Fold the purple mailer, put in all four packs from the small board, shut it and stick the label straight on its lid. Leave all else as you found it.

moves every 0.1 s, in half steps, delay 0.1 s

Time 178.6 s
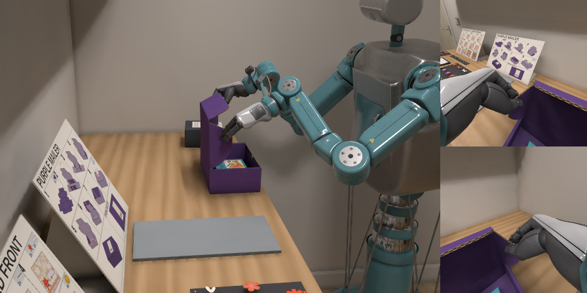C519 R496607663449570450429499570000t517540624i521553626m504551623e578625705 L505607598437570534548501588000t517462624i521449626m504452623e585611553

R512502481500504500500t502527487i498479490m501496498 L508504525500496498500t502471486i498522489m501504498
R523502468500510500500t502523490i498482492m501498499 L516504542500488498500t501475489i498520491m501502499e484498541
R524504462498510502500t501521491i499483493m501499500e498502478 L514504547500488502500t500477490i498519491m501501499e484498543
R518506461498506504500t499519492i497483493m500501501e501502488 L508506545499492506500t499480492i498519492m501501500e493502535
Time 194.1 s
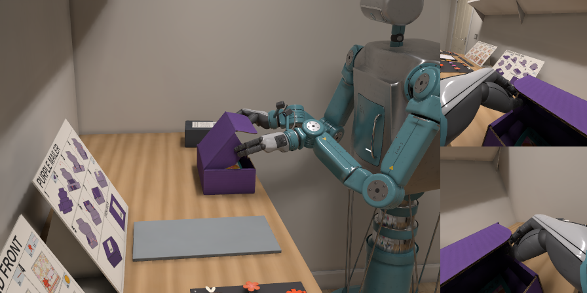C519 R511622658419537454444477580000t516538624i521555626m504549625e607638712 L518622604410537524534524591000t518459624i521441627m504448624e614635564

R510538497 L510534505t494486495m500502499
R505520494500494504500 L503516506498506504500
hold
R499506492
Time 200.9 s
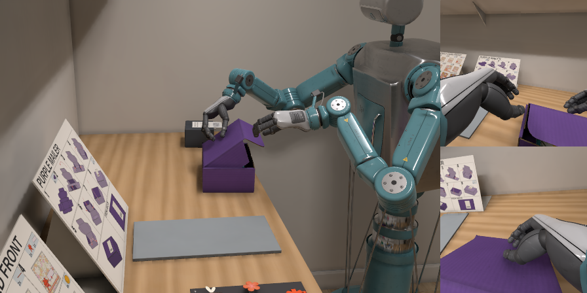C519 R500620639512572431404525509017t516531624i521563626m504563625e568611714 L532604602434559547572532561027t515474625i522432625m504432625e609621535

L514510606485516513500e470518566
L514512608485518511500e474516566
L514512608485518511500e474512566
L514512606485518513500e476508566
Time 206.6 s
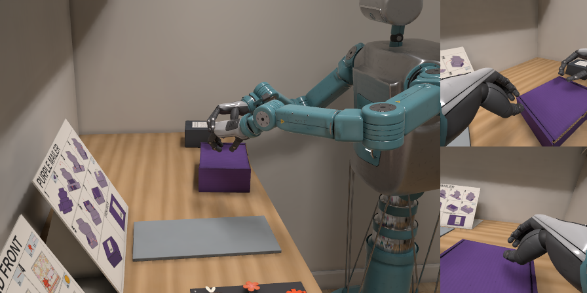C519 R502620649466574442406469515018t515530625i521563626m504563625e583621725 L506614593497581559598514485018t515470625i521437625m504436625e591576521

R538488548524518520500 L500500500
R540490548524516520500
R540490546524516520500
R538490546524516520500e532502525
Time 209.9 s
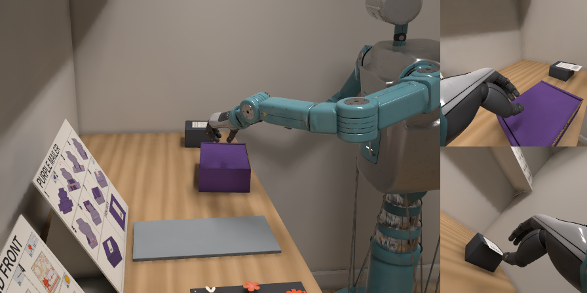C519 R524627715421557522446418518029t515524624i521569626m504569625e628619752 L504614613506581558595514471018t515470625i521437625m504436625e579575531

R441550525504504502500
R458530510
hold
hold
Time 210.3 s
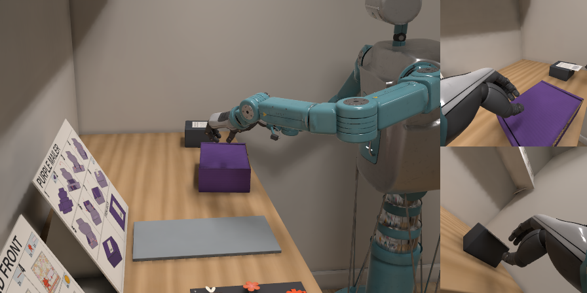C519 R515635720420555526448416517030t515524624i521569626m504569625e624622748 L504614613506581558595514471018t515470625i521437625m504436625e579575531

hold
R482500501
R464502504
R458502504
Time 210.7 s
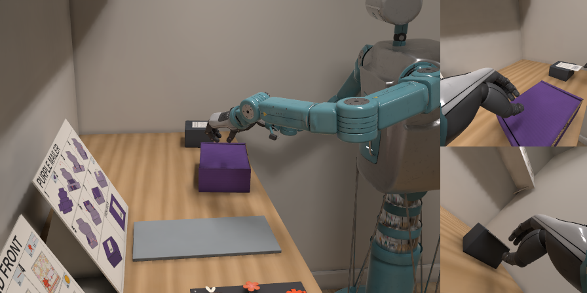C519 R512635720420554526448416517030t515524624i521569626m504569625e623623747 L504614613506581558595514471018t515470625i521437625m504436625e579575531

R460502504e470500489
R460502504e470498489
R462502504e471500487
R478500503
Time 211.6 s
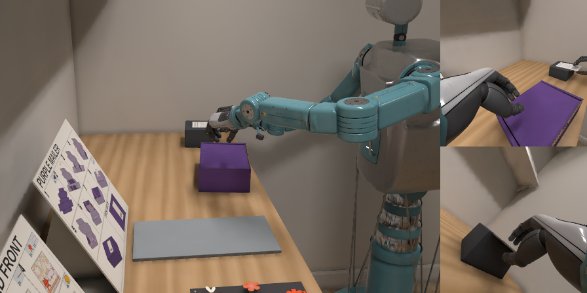C519 R502635721420555526448416517030t515524624i521569626m504569625e615623743 L504614613506581558595514471018t515470625i521437625m504436625e579575531

Rt500506500m500495500
Rt500505500i500494500m500495500
Rt500505500i500494500m500495500
Rt500505500i500494500m500495500
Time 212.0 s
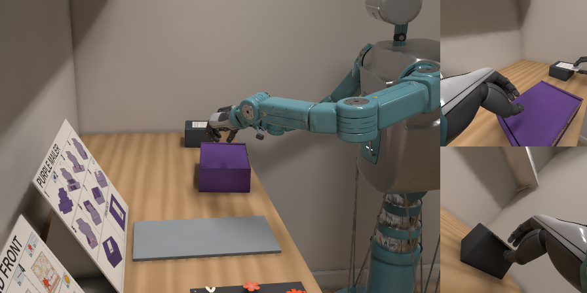C519 R502635721420555526448416517018t515530625i521563626m504564625e615623743 L504614613506581558595514471018t515470625i521437625m504436625e579575531

Rt500505500i500494500m500495500
Rt500505500i500494500m500495500
Rt500505500i500494500m500495500
Rt500505500i500499500m500494500
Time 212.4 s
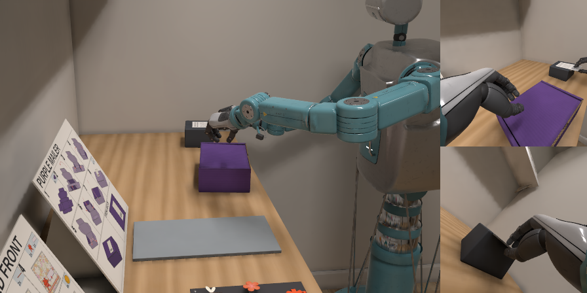C519 R502635721420555526448416517006t515536625i521557626m504558626e615623743 L504614613506581558595514471018t515470625i521437625m504436625e579575531

Rt500501500m500494500
Rt501505498i499494498m500498499
Rt501510496i499490497m500497497
R498504500t502515494i499489496m500496496
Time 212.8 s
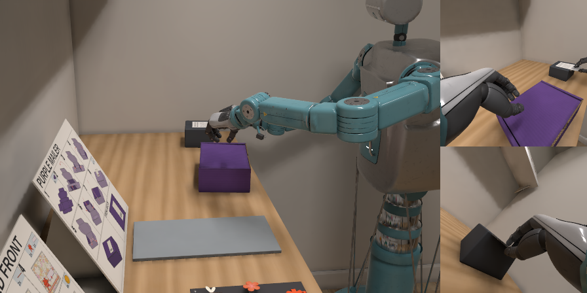C519 R502635721420554526448416516004t515536625i521555626m504555627e615623743 L504614613506581558595514471018t515470625i521437625m504436625e579575531

Ri499489496m500495497
Rt501511497
R500502500t501509497m500494498
R500484500
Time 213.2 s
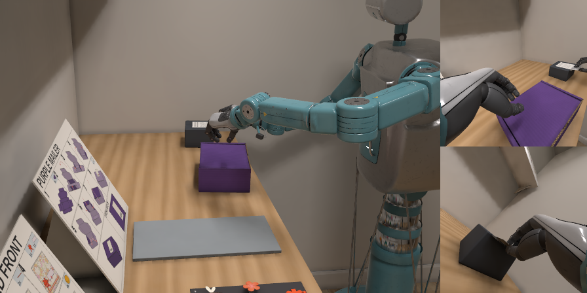C519 R502634721420554526449416516000t515541623i521554626m504556625e615623743 L504614613506581558595514471018t515470625i521437625m504436625e579575531

R500462500
R500446500
R502440500t501510497
R500440500
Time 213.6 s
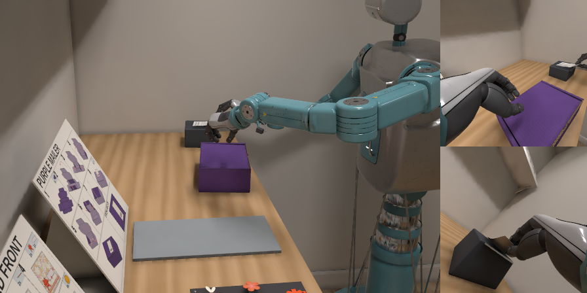C519 R502628721420555526448416517000t515541623i520551625m504553625e614621745 L504614613506581558595514471018t515470625i521437625m504436625e579575531

R500444498e487480515
R500444490e482482511 L498500500498502500500
R501448476502500500500e478490499 L498500500496506502500
R504462444504498500500e471506477 L496500500490514506500
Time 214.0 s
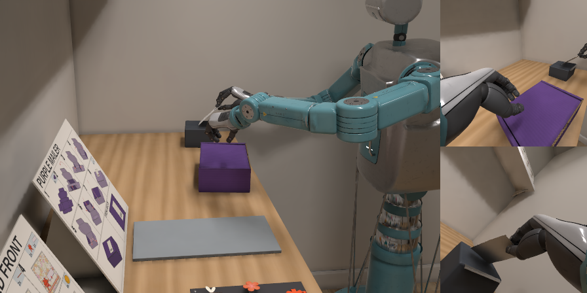C519 R502615720420555526448416517000t515541624i520551625m504553625e611618748 L504614613506581558595514470018t515470625i521437625m504436625e579575531

R504476410506496498500e464520456 L492502500484522509500
R503482394508494498500e457524440 L492502502482526509500
R503484392508494498500e457522436 L492502502482526511500
R505488392506494498500e459520430 L492502502482526511500
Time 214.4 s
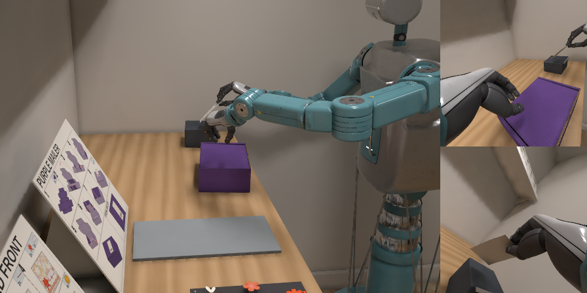C519 R502609704420555526447416512000t515541624i520551625m504553625e604621740 L503615613510587549588515456018t515470625i521437625m504436625e577576534

R505492392506494498500e461518426 L490502502480526511500
R505498392508494498500e465514423 L490502500480526511500
R505502392508494498500e469510421 L492504500482526509500
R505506392508494496500e473506421 L494502502482524509500
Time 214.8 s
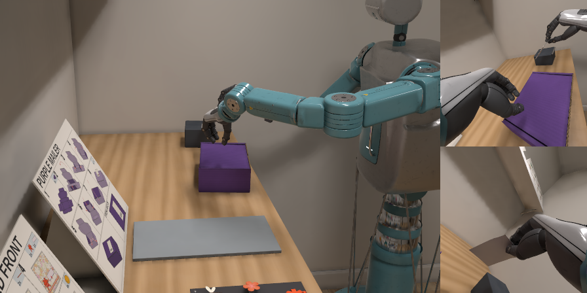C519 R503607680420555526445417505000t515541624i520551625m504553625e596625724 L501615613510593534577514437018t515470625i521437625m504436625e573575540

R505506392508494496500e475504419 L492502502480524511500
R505508394508494498500e479500419 L492502502480526511500
R503508392506494498500e480496419 L492504502482526511500
R505506392506494498500e484490417 L494502502482526511500
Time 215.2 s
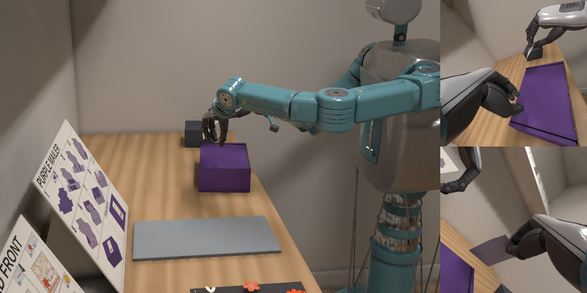C519 R505608657421555526443418498000t515541624i520551625m504553625e590625706 L500616613509598519562510422018t515470625i521437625m504436625e569573546

R506506400506494498500e489488422 L494502500482524509500
R503504438504496498500 L496502500488514505500
R501502478
hold
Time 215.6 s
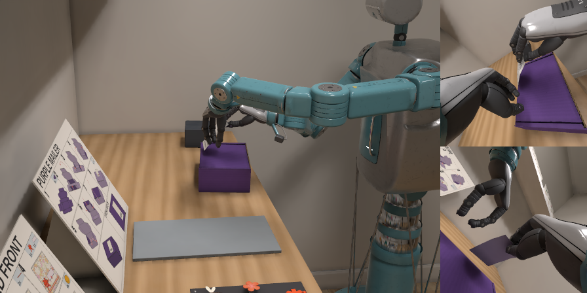C519 R505609637421555526442419493000t515541624i520551625m504553625e588623691 L498617612505600507549504413018t515470625i521437625m504436625e567572552

hold
R502518504t500510497 L504500500500500502500
R506536504500498500500 L506500502
R518542503 L504500510
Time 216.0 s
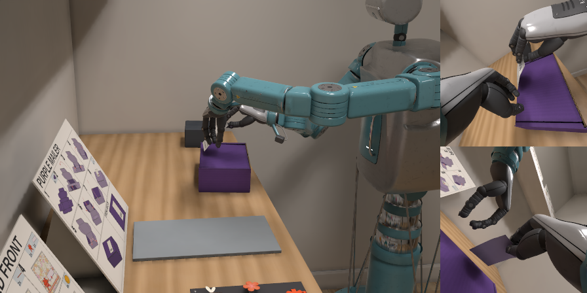C519 R506611637421555526441419493000t515541624i520551625m504553625e588624691 L498617613504600506548504413018t515470625i521437625m504436625e567572551

R528538501 L501500522
R532536501 L500508542
R528536501 L499516562
R520536501 L499524578
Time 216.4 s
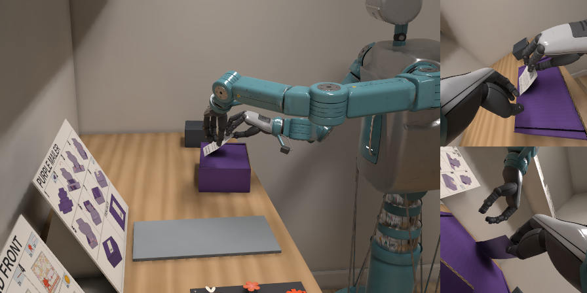C519 R511619637420555525442419492000t515541624i520552625m504553625e593628694 L499617617504600507549504413018t515470625i521437625m504436625e566572554

R516534501e510508506 L498526584
R512532499 L499534572
R510528500 L500540554
R506516500 L499528528
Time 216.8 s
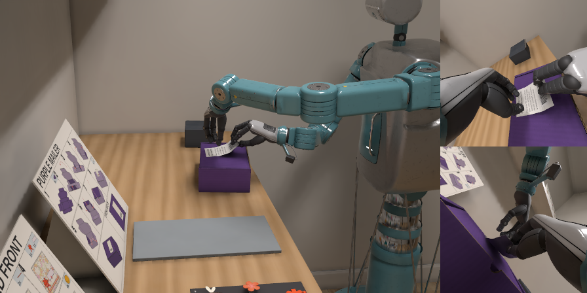C519 R515627637420555525442419492000t515541624i520552625m504553625e596630695 L499623634504600506548503413018t515470625i521437625m504436625e563575566

hold
L500500500
hold
R498500500500502500500
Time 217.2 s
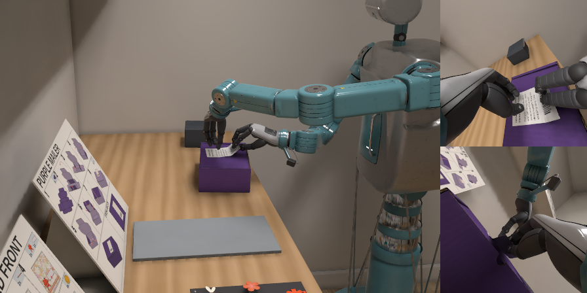C519 R515629637420555525442419492000t515541624i520552625m504553625e597631695 L499627638504600507549504413018t515470625i521437625m504436625e563577569

R498500498500512500500 L502508500
R498500496502520498500e488488462 L502514500500502498500
R498498496502516500500 L502510498
L500502500500500500500
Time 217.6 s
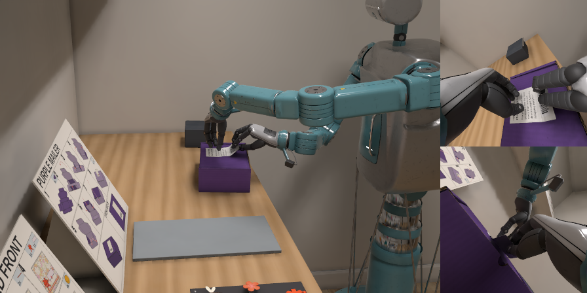C519 R515629637423556531441420496000t515541624i520552625m504553625e596630691 L499628638505600506548503412018t515470625i521437625m504436625e563578570

hold
hold
hold
hold
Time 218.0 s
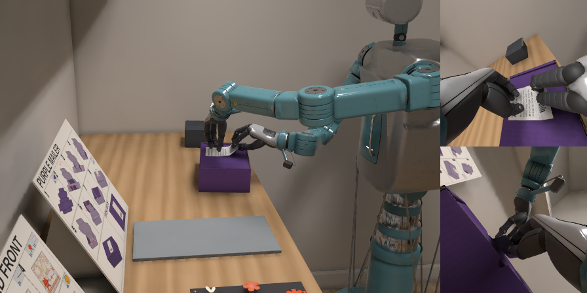C519 R515629637424555534441419498000t515541624i520552625m504553625e595629689 L499629638505600506548503412018t515470625i521437625m504436625e563578570

R502502498
Rt499509496
hold
hold
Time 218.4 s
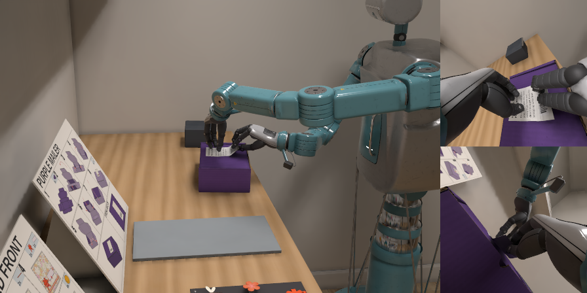C519 R515629637424555534441419498000t514541624i520552625m504553625e595629689 L499629638505600506548503412018t515470625i521437625m504436625e563578570

L500510500
L500518500
L502522500
L502520500
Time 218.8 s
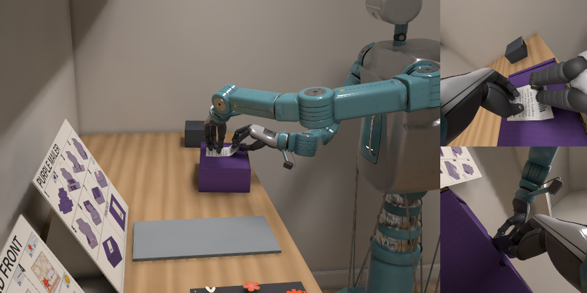C519 R515629637424555534441419498000t514541624i520551625m504553625e595629689 L499631638504600506548504412018t515470625i521437625m504437625e563579570

L502520500
hold
hold
hold
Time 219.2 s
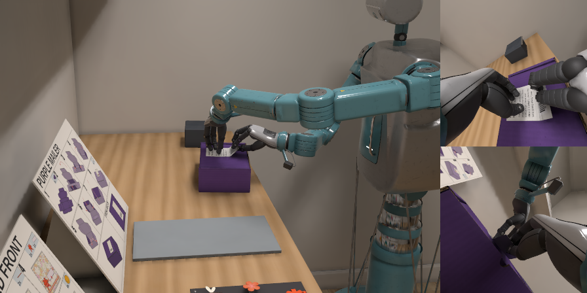C519 R515629637424555534441419498000t514541624i520551625m504553625e595629689 L499631638504600507548504412018t515470625i521437625m504437625e563579570

R498496500498500500500t500505499i500496499m500498499
R498494500t500501500i500499500m500499500 Lt500499500
R496492500t500499500i500501500m500501500
R496494500t500499500i500502500m500502500
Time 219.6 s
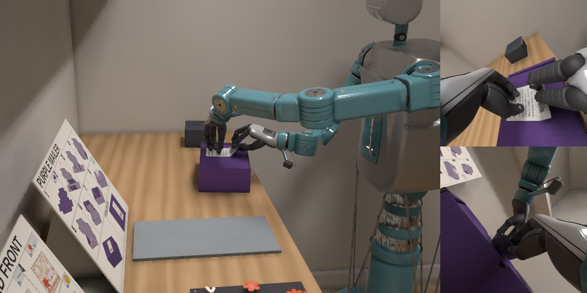C519 R515628637424555533441419498000t514540624i520551626m504553625e595629689 L499631638504600506548504412018t515470625i521437625m504437625e563579570

R492494500t499499499i500503500m500503500e488494503 Lm499499501
R486494501t499498499i500504500m500504500e482488505 Le500502498
R484496501t500494499i500509500m500507500e480486503
R488496501t500492500e484488503
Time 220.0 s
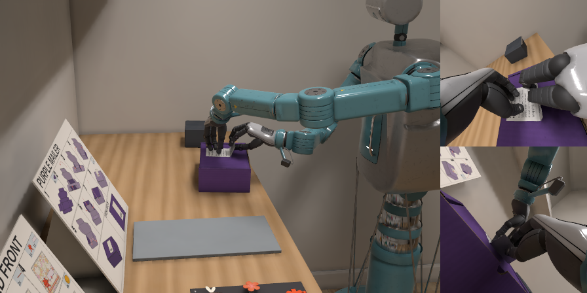C519 R513627637424555533441419498004t515536624i520555625m504557625e593627689 L499631638504600506548504412018t515470625i521437625m504437625e563579570

R508498500t500492500e496500506 Lm500499502
R532502501t501493500e510510510 Lt501498500
R544502502t501496500i501501500
R544498500 Lt501498499m500497502
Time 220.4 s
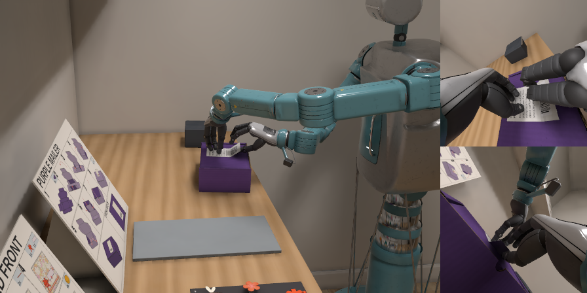C519 R516627638424555533441419498021t517525625i520562625m504562625e592627691 L499631638504600507548504412017t516470625i521437625m504439625e563578570

R532496497t497502499 Lm500495502
Rt496503499 Lt497498499
Rt495504499 Lt496500500m500493503
R504498498t495505499 Lm500493503
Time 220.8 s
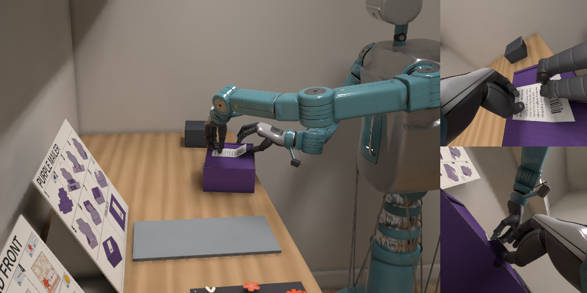C519 R521627638423555533441419498021t518526624i521562625m504562625e595629692 L499631638504600507548504412014t518468623i521437625m504440624e563578570

Rt495505499 Lt495501500m500492503
Rt495505500
R504498498 L494518498t494502501
R506498500t496504500 L490516498t495503501m499491503
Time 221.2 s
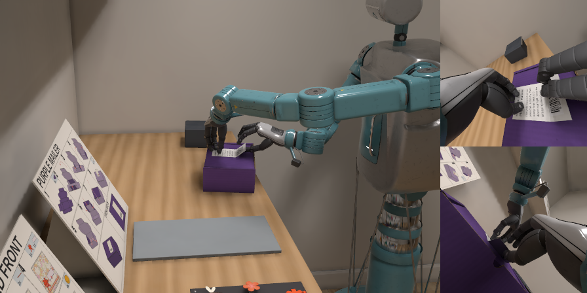C519 R521627637423555533441419498017t516530624i521562625m504562625e595629692 L499631638504600507548504412014t517467623i521437625m505439624e563578570

R506498500t496503499 L488518499t495504501
R506498500 L486518497m499492504
R506496500 L486518497t494503500m500493503
R506496500 L486518497t495503501
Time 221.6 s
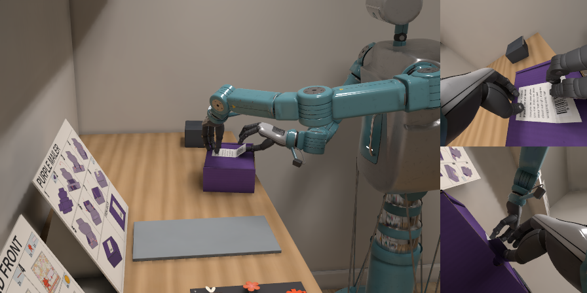C519 R522627637424555533441419498016t515530625i521562625m504562625e595629692 L497631638504600507548504412017t516469624i521437625m504436625e563578573

Lt495502501
hold
L498520496m499495502
Rt496502498 Lm499496502
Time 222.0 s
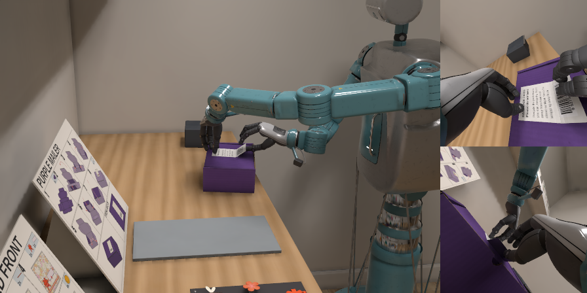C519 R523627637424555533441419498016t515531625i521562625m504562625e595629692 L496631638504600507548504412019t515470625i521437625m504435626e563578575

R504498500
R518496499 Lm499497502
R534496497t501500500 L498518494
R542498498t503499501 L500506496t496502500m500497501
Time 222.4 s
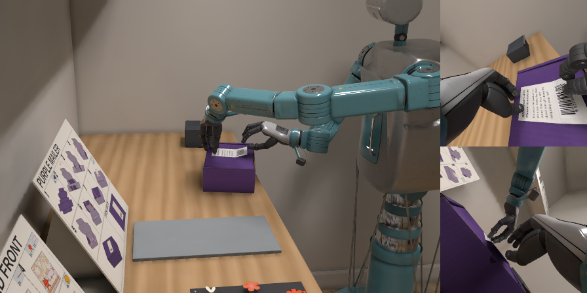C519 R526626637423555533441419498014t511533623i521562625m504562625e596630692 L496631638504600507548504412019t515470625i521437625m504435626e563578576

R544498498500500498500 L506494496m500498501
R536498498e510506504 L532492499500506500500
R528500499 L560496501500510500500t502499499m500502499
R522500499 L558510500500508500500t504498499m500504498
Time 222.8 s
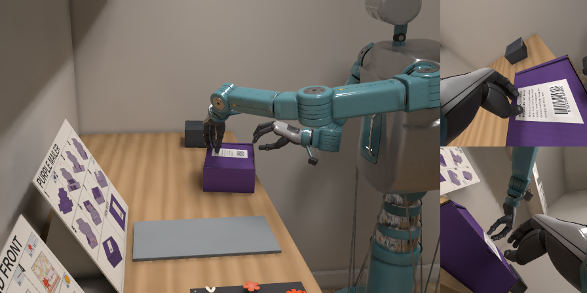C519 R534626637424556533440420498015t514531624i521562625m504562625e599632692 L500630638504600506546504411022t511472625i521437625m504433627e563578571

R518500499 L540520500
R510500500 L536516500e507500472
L540512498m501501500e507494468
L530510497t501499500i500501500
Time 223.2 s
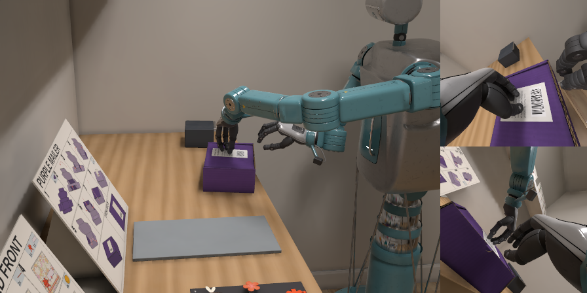C519 R537625637424556533440420498015t514531624i521562625m504562625e601633692 L509631638504600506544504410017t514469624i521437625m504437625e565578562

Lt501494499i500504499m501502500
Lt502490497i500507498m500503499
hold
Rt501497500i500503500m501504500 L504508498t500509501i500493501m500495501
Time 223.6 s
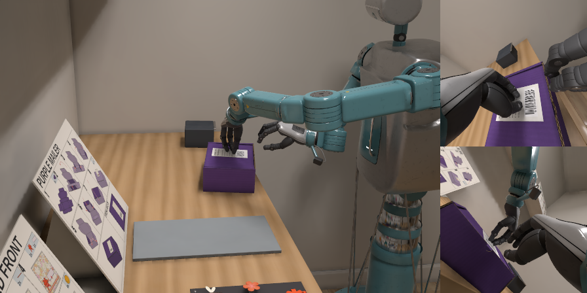C519 R537626637424556533440420498015t514531624i521562625m504562625e601633692 L512632638504600507544504410006t516462622i521442624m504439624e565578559

Rt501491500i500509500m501509500 L516506497t499518503i500485502m500486502
Rt501486500i500514500m500514500 L530506497t499523503i500481502m500480502
Rt500487500i500512500m500512500 L538508498t500518502m500481502
L536508498t500515500i500493500m500484500
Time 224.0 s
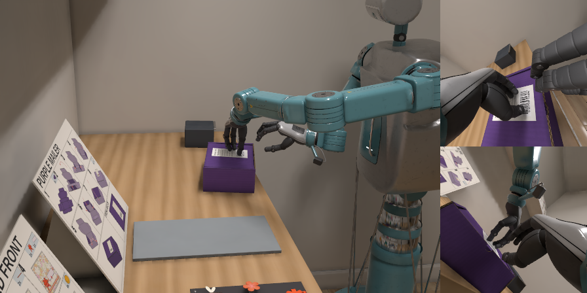C519 R537626637424556533440420498035t515522624i521572625m504572625e601633692 L516632638504600506544504410034t515476624i521427625m504426625e566577556

L522500497t501511500m500490500
R500500502 L508486498t502509500
R498494510 L493452488t501503500m500502500
R497486524 L487426473t500497500m500507500
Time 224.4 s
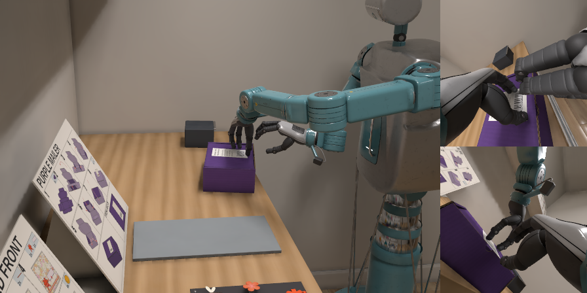C519 R537625637424556533440420498046t515516624i521577625m504577625e601633692 L520629637505600506543503410056t515489624i521423625m504413625e567576553

R494470546 L484430447t500495500m500509500e511464468
R491458564 L481446425
R489452575e487490565 L478456413
R489452577e487488567 L478460409
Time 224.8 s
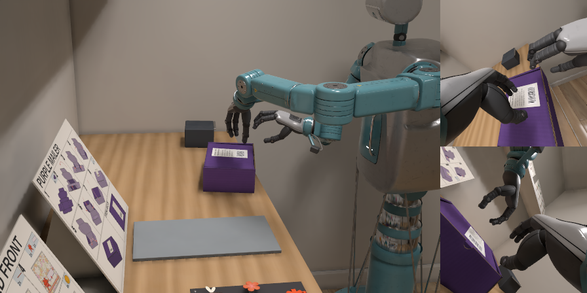C519 R536618648424556533440420498046t515516624i521577625m504577625e600632700 L516615624504600506544504410047t516485624i521423625m504422625e569570546

R487452579e489484565 L478460409
R489454573e493484560 L480460417
R494472544 L488476448
R499490516 L495492480
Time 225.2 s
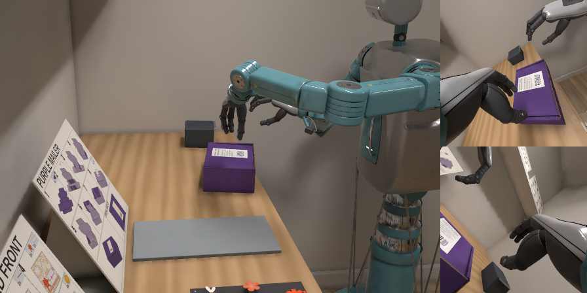C519 R534608664424556533440420498046t515516624i521577625m504577625e597629714 L512607606504600507544504410047t516484624i521423625m504423625e574567537

hold
hold
hold
hold
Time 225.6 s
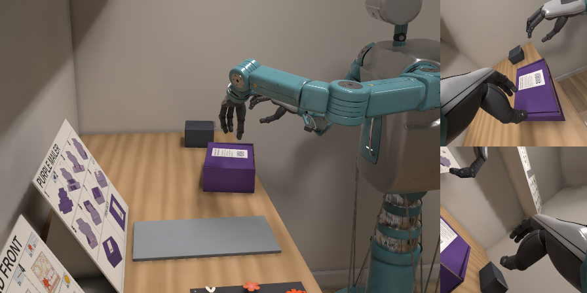C519 R534608665424556533440420498046t515516624i521577625m504577625e597629716 L512607605505600506544504410047t516484624i521423625m504423625e574567537

hold
hold
hold
hold
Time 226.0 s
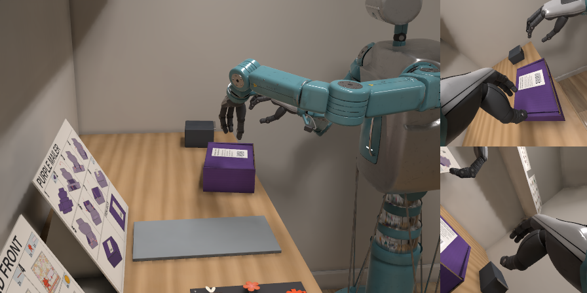C519 R534608664424556533440420498046t515516624i521577625m504577625e597629716 L512607605505600506544504410047t516484624i521423625m504423625e574567537

hold
hold
hold
hold
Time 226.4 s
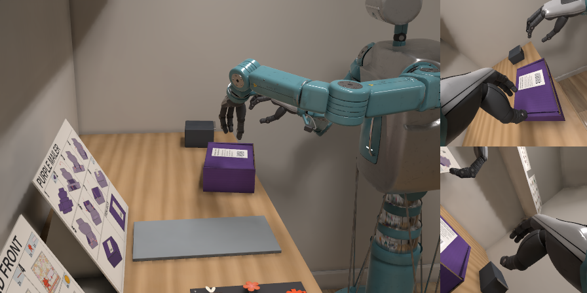C519 R534608664424556533440420498046t515516624i521577625m504577625e597629716 L512607605505600506544504410047t516484624i521423625m504423625e574567537

done
